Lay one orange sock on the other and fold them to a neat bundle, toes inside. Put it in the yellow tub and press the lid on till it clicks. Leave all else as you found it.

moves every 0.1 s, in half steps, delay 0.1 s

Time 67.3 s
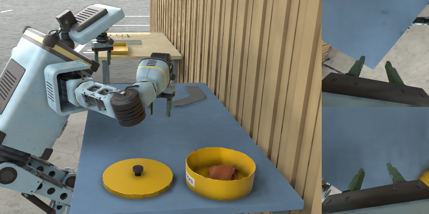C521 R501641587500600500593500464064e476608517 L423631754500600500412500453059e351600768

R500500498 B486471462
B485468458
B484467456
B483467456
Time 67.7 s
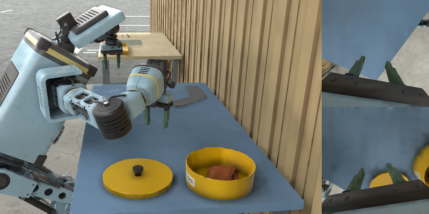C521 R497641554500600500588500453064e461608485 L441631730500600500406500465059e374600752

B484468458
B486471461
B489476467
B491481474
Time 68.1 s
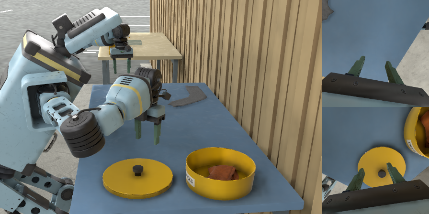C521 R490641527500600500582500443064e449608465 L454631707500600500403500476059e388600739

B494487483
B497494492
hold
hold
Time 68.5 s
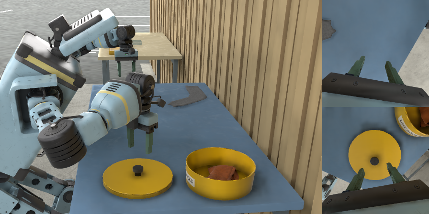C521 R485641513500600501579500438064e441608454 L460631695500600500402500481059e395600731

hold
hold
R494532496
R490560495
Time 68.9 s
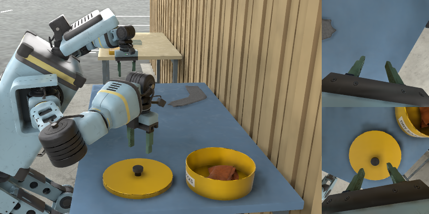C521 R486641514500600500579500439064e441608455 L459631696500600500402500481059e395600732

R490556495
R492534498
R496516498
hold
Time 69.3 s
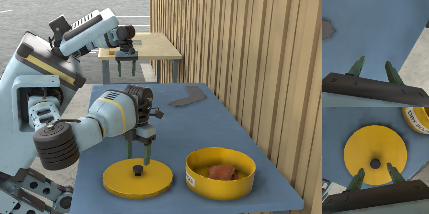C521 R484652513500600500579500439064e437609453 L460631696500600500402500481059e395600732

hold
hold
R500516500500500500494
R500534500500500500486
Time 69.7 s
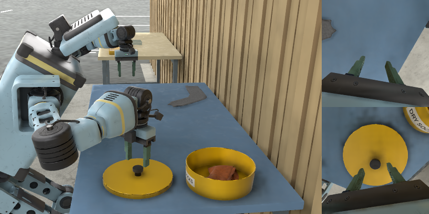C521 R484653513500600500579500438062e436609453 L460631696500600500402500481059e395600732

R498540500
R498538500500500500496
R500530500
R500520502
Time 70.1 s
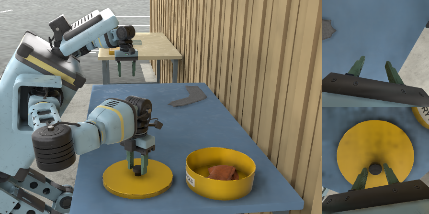C521 R484661513500600500579500439046e436610452 L459631696500600500402500481059e395600732

R500510500
hold
R500500500
R500500500500500500474
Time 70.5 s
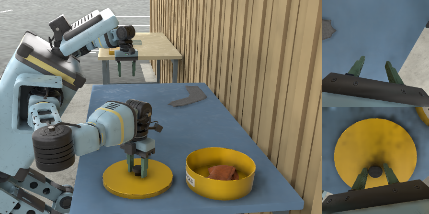C521 R484663513500600500579500439046e436610452 L460631696500600500402500481059e395600732

hold
hold
hold
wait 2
R504474500
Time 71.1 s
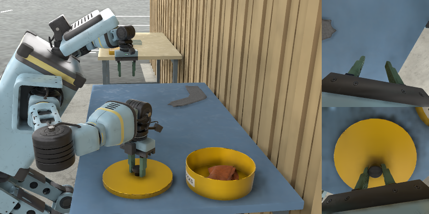C521 R484663513500600500579500439035e436610452 L460631696500600500402500481059e395600732

R512448501
R522430499
R530422500
R540422498
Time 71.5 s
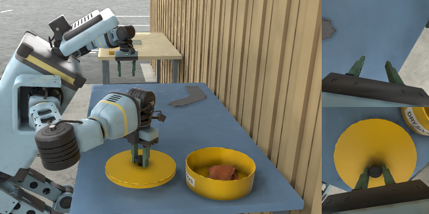C521 R487652513500600500579500439035e438610453 L460631696500600500402500481059e395600732

R552432499
R570452498498500498500
R584474499e554490531 Le500500498
R590490499498500496500
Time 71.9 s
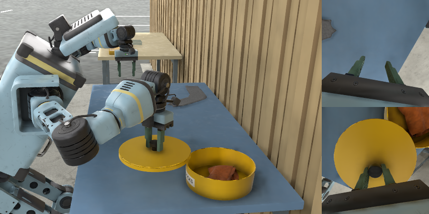C521 R500639513500600500579500439035e448609458 L459631696500600500402500481059e395600732

R592498498496500494500
R592502498
R594502500496500496500
R594502500496500494500
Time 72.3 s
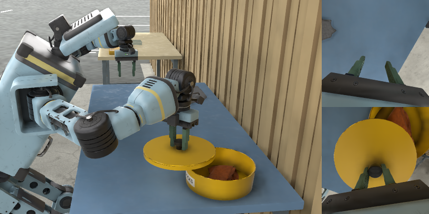C521 R522638512502600498579497439035e462608469 L460631696500600500402500481059e395600732

R594504500496500494500e549490549
R592502500496500494500
R588500497496500494500
R570502498496500494500
